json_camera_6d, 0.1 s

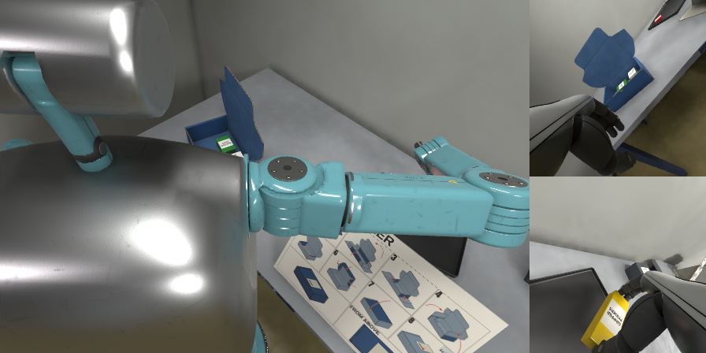R 486 87 856, -3 67 74, 98 16 -11, 84, tips 15 -1 124, 21 99 125, 4 99 126. L -445 -8 889, 0 46 89, -74 60 -31, 36, tips 15 -21 124, 21 -73 126, 4 -72 125. Base. Camera 1622, 1 -62 -79
{"right": {"position": [0.486, 0.087, 0.856], "rotation": [0.191, -0.726, 0.661, 0.981, 0.163, -0.106], "gripper": 0.084, "thumb": [0.015, -0.001, 0.124], "index": [0.021, 0.099, 0.125], "middle": [0.004, 0.099, 0.126]}, "left": {"position": [-0.445, -0.008, 0.889], "rotation": [0.671, 0.661, -0.336, -0.742, 0.595, -0.309], "gripper": 0.036, "thumb": [0.015, -0.021, 0.124], "index": [0.021, -0.073, 0.126], "middle": [0.004, -0.072, 0.125]}, "base": [0.000, 0.000, 0.000]}

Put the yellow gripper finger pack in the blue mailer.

{"right": {"position": [0.437, 0.065, 0.866], "rotation": [0.104, -0.730, 0.676, 0.994, 0.106, -0.039], "gripper": 0.070, "thumb": [0.016, 0.021, 0.125], "index": [0.021, 0.083, 0.127], "middle": [0.004, 0.092, 0.126]}, "left": {"position": [-0.445, -0.008, 0.890], "rotation": [0.671, 0.661, -0.336, -0.742, 0.595, -0.309], "gripper": 0.036, "thumb": [0.016, -0.021, 0.124], "index": [0.021, -0.072, 0.126], "middle": [0.004, -0.072, 0.125]}, "base": [0.000, 0.000, 0.000]}
